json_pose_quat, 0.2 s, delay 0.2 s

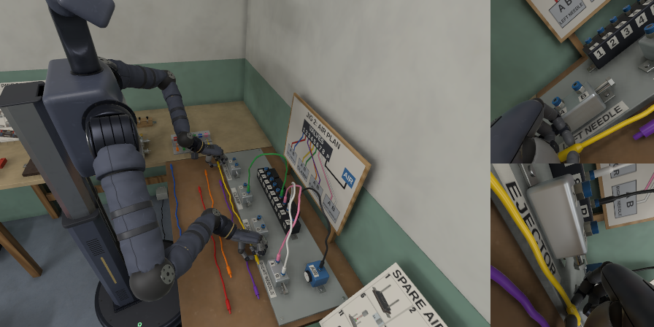R 391 -413 12, 6 -64 -77, 96 -18 22, 1, tips 17 34 106, 18 57 108, 6 43 70, -10 41 63, -22 40 57. L 461 93 31, 21 -4 -98, -96 18 -22, 2, tips 17 -34 106, 18 -57 108, 7 -45 63, -10 -43 56, -22 -42 51. Base. Camera 97 -815 843, 38 68 -63, 89 -46 4
{"right": {"position": [0.391, -0.413, 0.012], "rotation": [0.286, 0.746, 0.573, -0.183], "gripper": 0.001, "thumb": [0.017, 0.034, 0.106], "index": [0.018, 0.057, 0.108], "middle": [0.006, 0.043, 0.070], "ring": [-0.010, 0.041, 0.063], "little": [-0.022, 0.040, 0.057]}, "left": {"position": [0.461, 0.093, 0.031], "rotation": [0.070, -0.636, 0.764, -0.083], "gripper": 0.002, "thumb": [0.017, -0.034, 0.106], "index": [0.018, -0.057, 0.108], "middle": [0.007, -0.045, 0.063], "ring": [-0.010, -0.043, 0.056], "little": [-0.022, -0.042, 0.051]}, "base": [0.000, 0.000, 0.000]}

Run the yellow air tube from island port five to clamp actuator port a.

{"right": {"position": [0.393, -0.405, 0.012], "gripper": 0.000, "thumb": [0.018, 0.036, 0.106], "index": [0.019, 0.053, 0.107], "middle": [0.006, 0.044, 0.070], "little": [-0.021, 0.040, 0.056]}, "left": {"position": [0.466, 0.102, 0.031], "gripper": 0.001, "thumb": [0.017, -0.038, 0.104], "index": [0.019, -0.050, 0.104], "ring": [-0.011, -0.043, 0.055]}}
